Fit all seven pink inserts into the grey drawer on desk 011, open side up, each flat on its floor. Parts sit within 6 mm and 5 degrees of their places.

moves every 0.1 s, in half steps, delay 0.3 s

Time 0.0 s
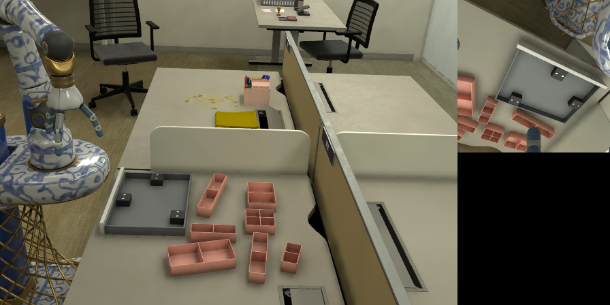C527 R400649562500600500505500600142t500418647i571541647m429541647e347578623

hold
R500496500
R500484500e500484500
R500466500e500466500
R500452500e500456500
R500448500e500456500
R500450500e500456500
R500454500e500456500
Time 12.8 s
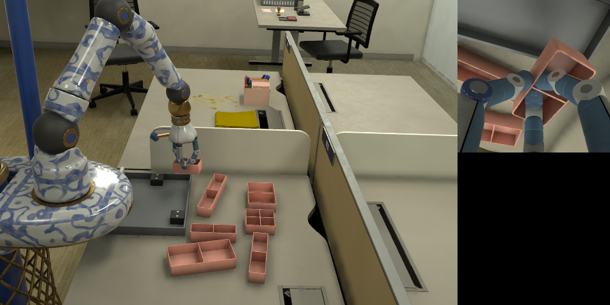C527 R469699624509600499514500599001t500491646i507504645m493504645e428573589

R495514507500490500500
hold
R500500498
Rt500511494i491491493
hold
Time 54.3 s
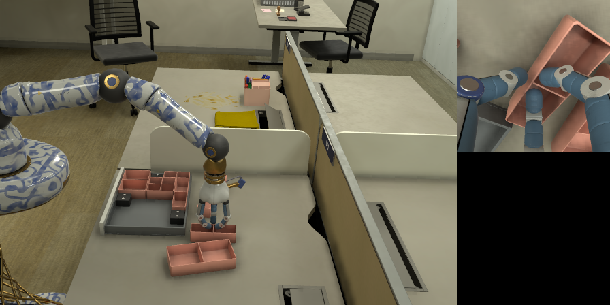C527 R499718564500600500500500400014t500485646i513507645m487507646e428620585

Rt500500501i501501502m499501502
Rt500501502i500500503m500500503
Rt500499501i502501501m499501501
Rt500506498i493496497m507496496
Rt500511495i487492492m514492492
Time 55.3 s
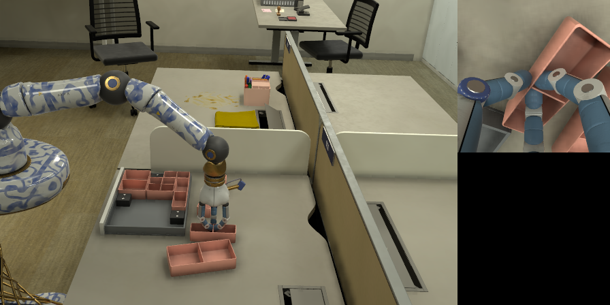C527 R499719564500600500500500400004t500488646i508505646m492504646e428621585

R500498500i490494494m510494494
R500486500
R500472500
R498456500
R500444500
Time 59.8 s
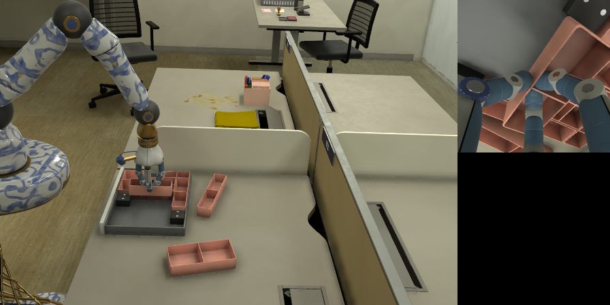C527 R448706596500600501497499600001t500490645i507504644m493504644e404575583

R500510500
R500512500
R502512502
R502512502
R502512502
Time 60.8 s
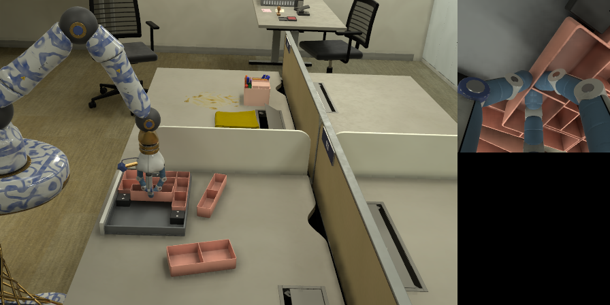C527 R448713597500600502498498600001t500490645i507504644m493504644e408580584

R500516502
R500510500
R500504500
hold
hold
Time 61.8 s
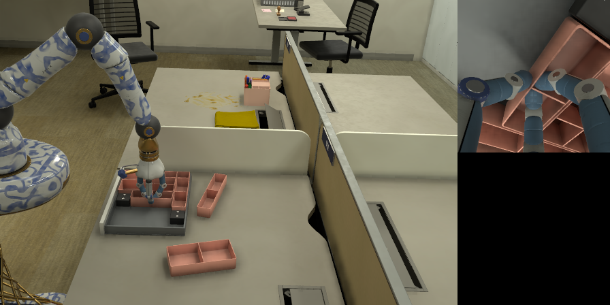C527 R448717597501600502498498600002t500490645i508504645m493504645e411583584

hold
hold
hold
R500494500t500496500i503502500m496503500
R500482500t500495501i505503501m494503501
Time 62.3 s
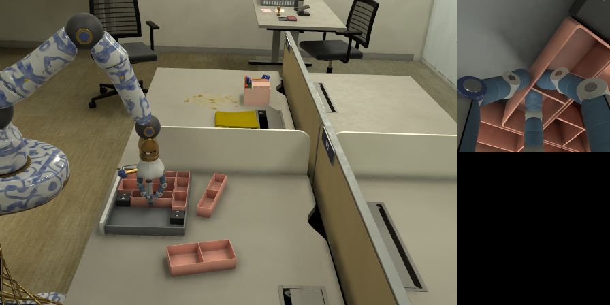C527 R448718597501600502498498600007t500488645i509506645m491505645e411583584

R503464493500502500500t500495501i505503501m494504501
R508442485500504500500m496502502
R524440462500514500500i503501501m497502501
R548454430500526500500t500499500
R564474403500542502500
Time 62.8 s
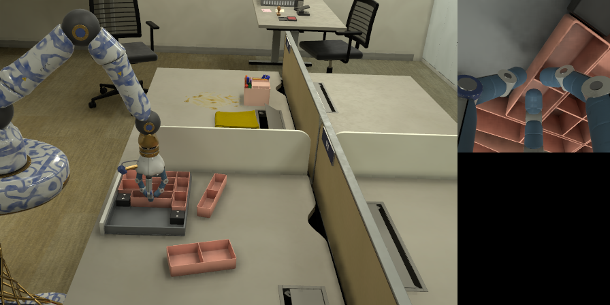C527 R449710595501600502499498600018t500482646i514509646m486508646e407578583

R570488392500554502500
R572496392498560502500
R573500394498562500500
R571500394498564500500
R570500392500564500500
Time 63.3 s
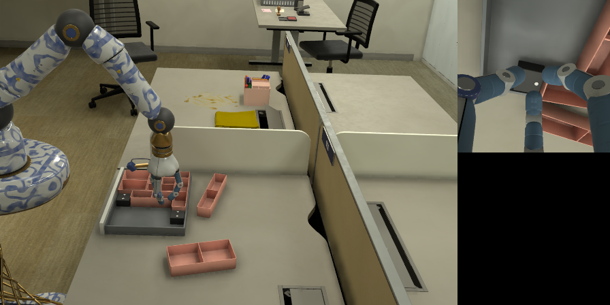C527 R464704572500600502537498593021t500482646i516509646m484510646e410580572

R570502392498564500500
R570504392498562498500
R564512405498560498500
R555522421498556498500
R538530444498546498500
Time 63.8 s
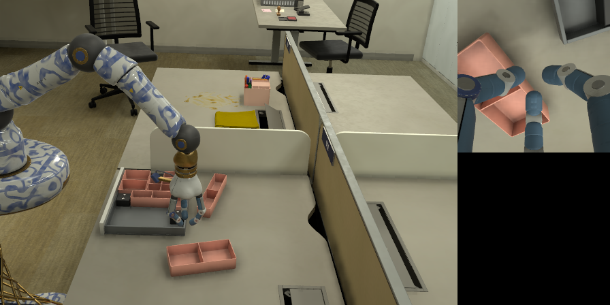C527 R483704544500600501582500557021t500482646i516509646m484510646e419595562

R522530470498532498500
R508520489500518498500
R504508497
hold
hold
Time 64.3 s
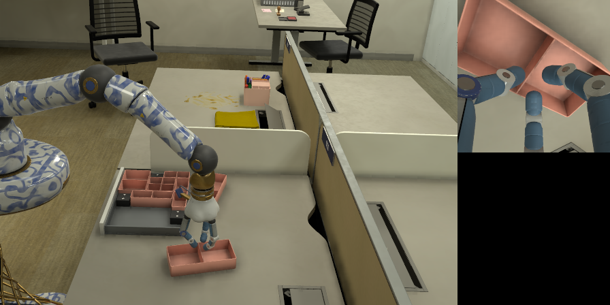C527 R492710531500600500597500525021t500482646i516509646m484510646e425609557

hold
R500512502t500501499i498499499m502499499
R501524504t500504498i494497497m506496497e509518505
R500534502t500501500i499500500m501500500e509524507
R502534502t500502500i497499499m503498499
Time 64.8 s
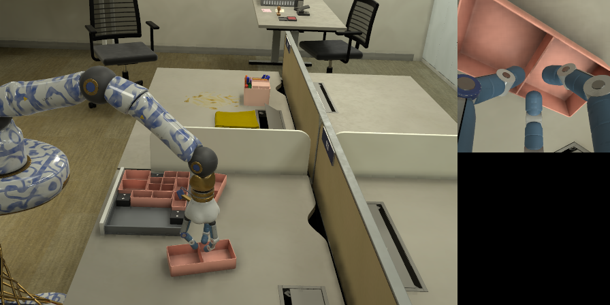C527 R492711531500600500597499524021t500482646i516509646m484509646e425610556

R500526498t500499502i501501502m498501502
R500514500t500499501i501500501m499500501
Rt500503498i496497498m504498498
Rt500502500i499499500m501500500
Rt500502500i498499500m501499500
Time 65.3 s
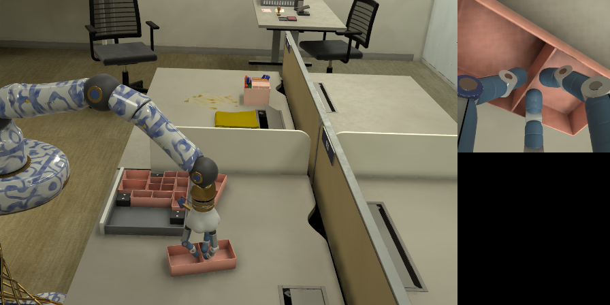C527 R492718531500600500597500524016t500484646i513508646m486508646e426614557

Rt500503499i496498498m504498498
Rt500502501i498499501m502499501
Rt500503501i498499501m502499501
Ri499500502
Rt500504500i497498501m503498501
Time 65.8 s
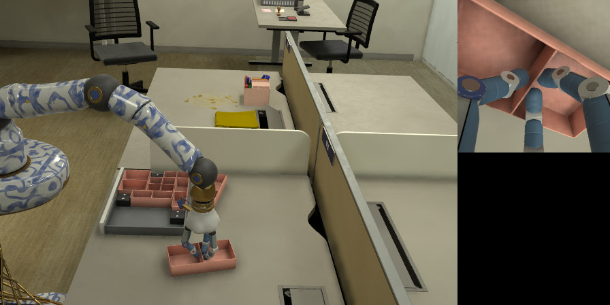C527 R492719531500600500597499524009t500487645i510506645m489506645e426615557

Rt500505500i496498500m504498500
Rt500501500i495497500m504497500
Rt500502499i497498499m502499499
Rt500506496i493495495m506496496
Rt500511494i489493492m511493493
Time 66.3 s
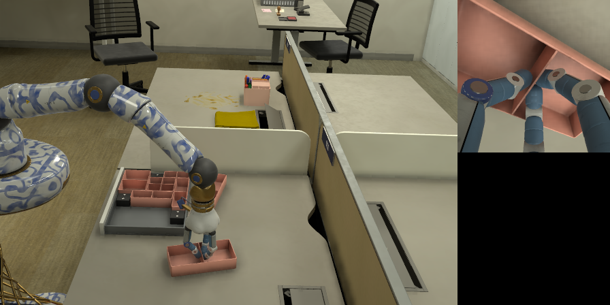C527 R492719531500600500597499524004t500490647i508505647m492506647e426615557

Rt500512493i487491490m513492491
R500498500t500511494i488491491m512492492
R500486500
R500472500i489492492m511492493
R500456500
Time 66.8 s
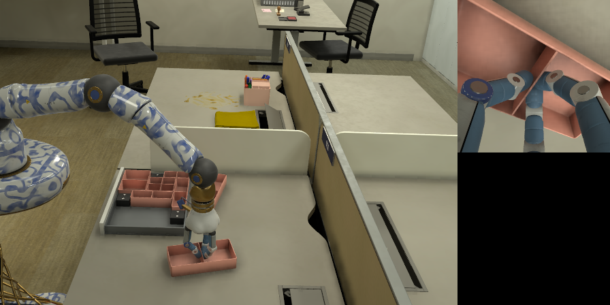C527 R492719531500600500597500524000t500491646i506504646m494504646e426615557

R500444498
R500444498
R500452500
R500472502
hold
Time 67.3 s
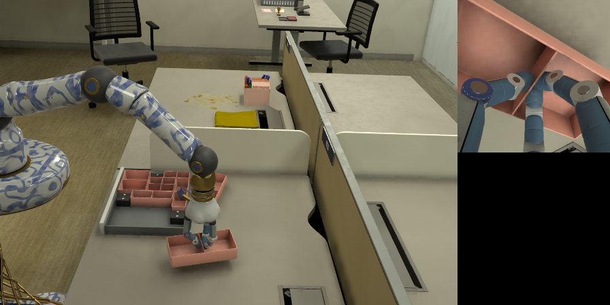C527 R492708531501600500597499524000t500491646i506504646m494504646e424608558

Ri489491492
hold
R500498500
R496488503
R489480510500502502500
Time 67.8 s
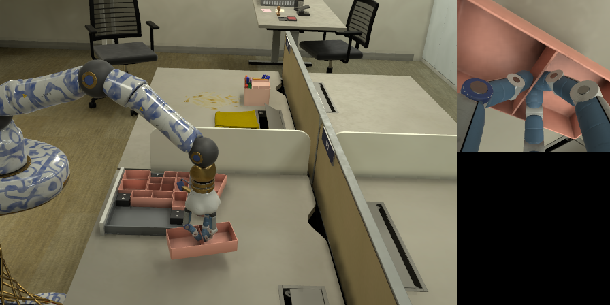C527 R492704531500600500597500524000t500491646i506504646m494504646e424606558

R472474529500506502500
R453474550500508502500
R434478571498510502500i490490493m510491493
R420486585499510504500
R413494592499510504500
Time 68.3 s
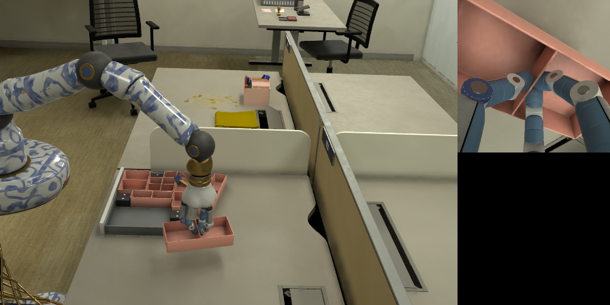C527 R487700537500600500598500521000t500491646i506504646m494504646e420597562

R411498593501510504500
R411500593501510504500
R413500592501512504500
R413502592499512504500
R415508590499510504500
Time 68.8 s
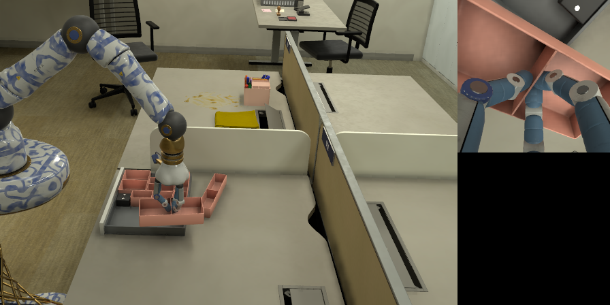C527 R465698560498600500599502512000t500491646i506504646m494504646e409579577

R427518578501508504500
R444526559501508504500
R465528536501506504500e500508528
R483524519500504502500
R495514507
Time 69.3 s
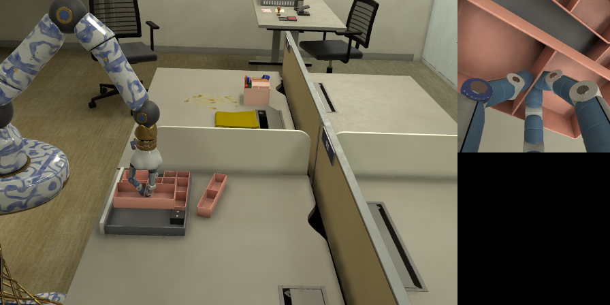C527 R445701581496600499600504503000t500491646i506503646m494504646e400573588

R500506500
hold
hold
R502500500502502502500
hold
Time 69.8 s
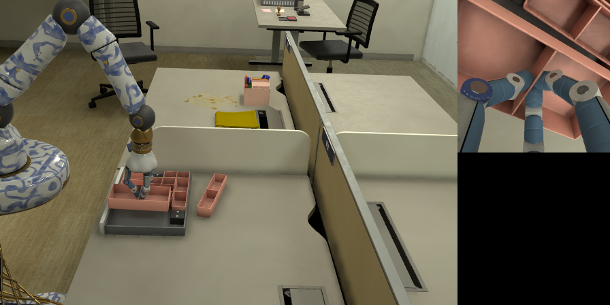C527 R443705583495600499600505501000t500491646i506503646m494504646e401575591

R502504500i491490492m509491493
R500508500
R500512500
R500514500
R500516500
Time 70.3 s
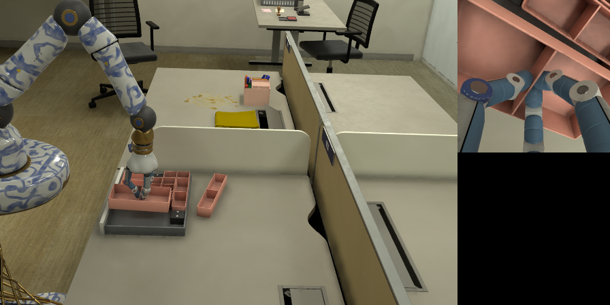C527 R443706583494600500600506500000t500491646i506503646m493504646e402575590

R502514500
R504514497
R504514499
R504514501
R504514501502500498500
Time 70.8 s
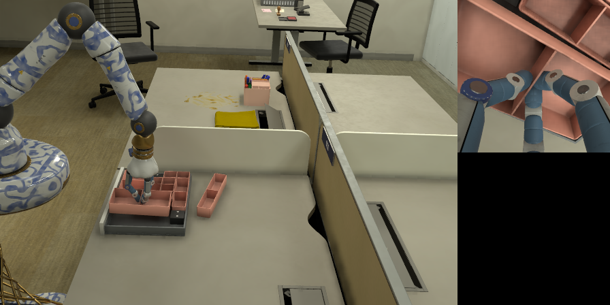C527 R443710583494600500600506500000t500490646i506503646m494503646e405578590

R498516502501500496500
R496516501501500492500t500512494i492490494m508492494
R496516503i487493492m512494492
R496516503499502496500
R498514502
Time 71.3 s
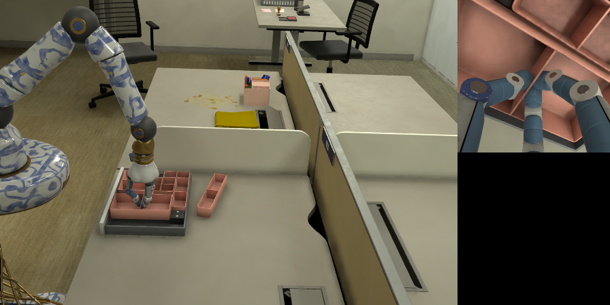C527 R444714584496600501600504500000t500490646i506503646m493503645e407580590

R498510500500500498500
hold
hold
hold
Rt500508497i491493494m509494495
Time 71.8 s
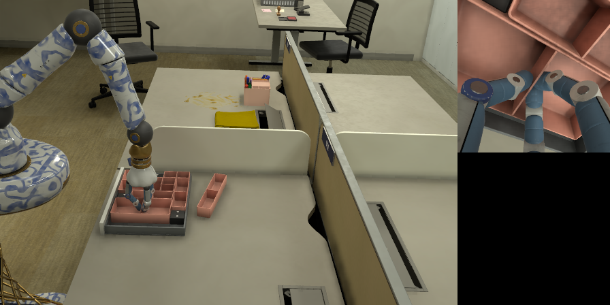C527 R443717584499600500600501500000t500491646i506504646m494504646e408581589

Rt500503499i497498498m503498498
Rt500499500i501500500m499500500
Ri501501500m499501500
Rt500498500i501501500m498501500
Ri501500500
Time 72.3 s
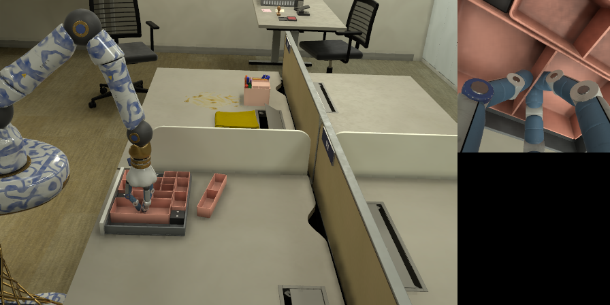C527 R443717584499600500600501500002t500490647i506505646m493505646e408581589

Rt500499500
Rt500500499
R500498500t500499500i502501500m499500500
R500490500t500493500i508504500m494503500
R502476500i508504500m493503500
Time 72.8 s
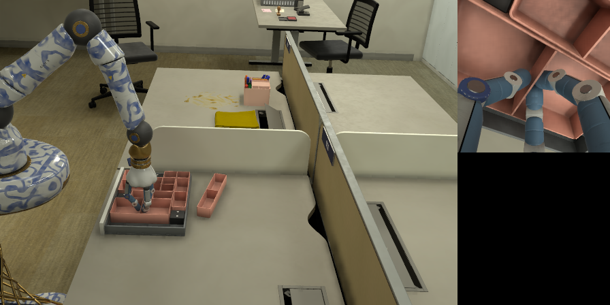C527 R443718584499600500600501500005t500488647i507505646m491506646e408581589

R507456503t500495500
R516440510500502500500
R545446529500504500500m498501501
R576460547500506500500i501500500
R594480556500508500500
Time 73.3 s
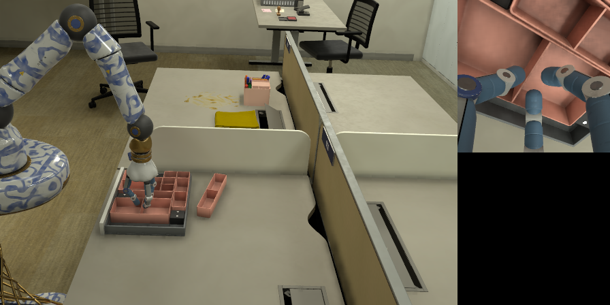C527 R445709585500600500600500499020t500482647i515509646m485509646e403576590

R596490560500512500500
R598496560500514500500
R598500560500512498500
R596506560500512498500
R592512559500512498500
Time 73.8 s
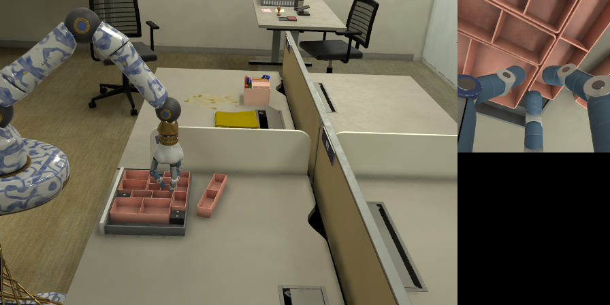C527 R467703599499600500600501490021t500481647i516509646m484509647e408586599

R581520550500512498500
R564528537502510498500
R540530522502508498500
R518526509502506498500
R505514503
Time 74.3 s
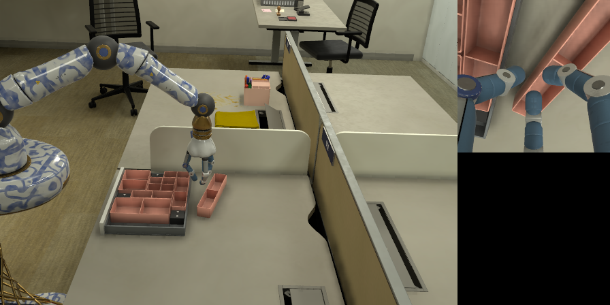C527 R489707613499600499598501480021t500482647i516509646m484509647e418607604

R502504500
hold
hold
R500510500m501500500
R500522500t500504499i496497498m505497498
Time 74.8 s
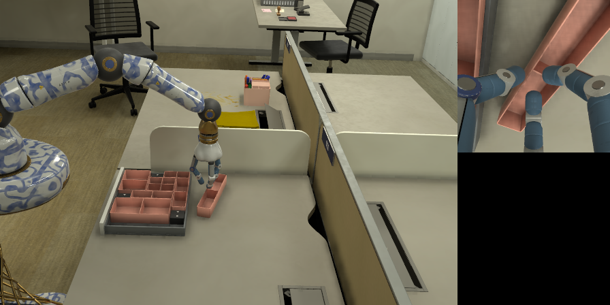C527 R492711614499600500597500478021t500482647i516509646m484509647e420611604

R500530500t500502500i498499500m502499500
R500530500t500502499i497498499m503498499
R500522498t500505498i494497497m506496497
R500512498t500501500i500500501m499500500
Rt500503499i497498499m504498498
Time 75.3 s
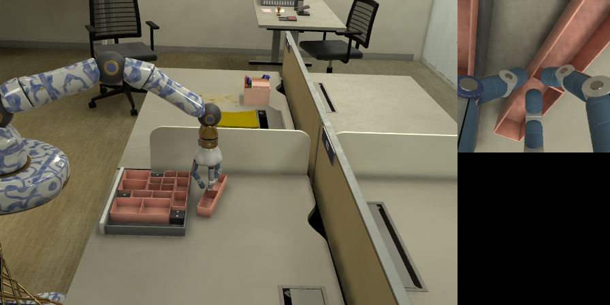C527 R492716614499600500597501478016t500484646i514508646m486508646e421615604

R500500500t500505498i494496497m507496497
Rt500502501i498499501m502499502
Rt500501502
Rt500498501i502501501m497501501
Rt500505497i494496496m506496496
